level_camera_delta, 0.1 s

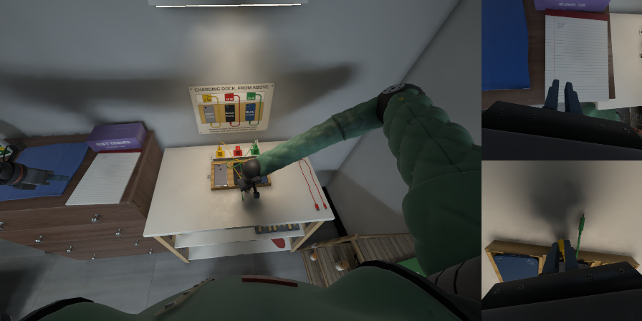R 36 780 458, -8 99 15, -87 0 -49, 11. L -664 543 363, 8 88 47, 99 -1 -16, 13. Base. Head -6 50. Camera 1610, 0 77 64, 100 0 0

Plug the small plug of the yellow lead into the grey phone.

R501497499500500500489 L500500500 B500500500
